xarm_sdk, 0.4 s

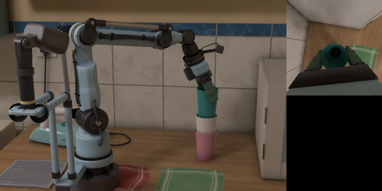R 337 242 227, 37 14 -92, 36 -93 0, 71. Camera 382 -1296 671, -16 95 -28, 99 17 -1
arm.set_servo_cartesian([336.8, 242.4, 226.8, 179.9, -23.4, 20.8])
arm.set_gripper_position(642)

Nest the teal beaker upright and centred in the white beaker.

arm.set_servo_cartesian([336.4, 241.9, 196.1, 179.9, -23.4, 20.9])
arm.set_gripper_position(619)
